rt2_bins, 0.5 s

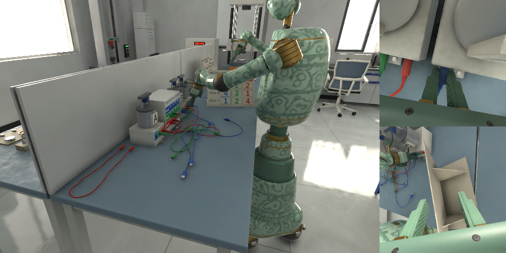R 350 -458 314, 35 55 -75, 26 -83 -49, 50. L 556 -42 53, 32 0 -95, 1 -100 1, 14. Base. Camera 148 1287 499, 27 -87 -40, -95 -30 1

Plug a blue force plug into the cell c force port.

0 128 128 128 128 128 128 139 130 128 128 127 128 128 254 128 128 128
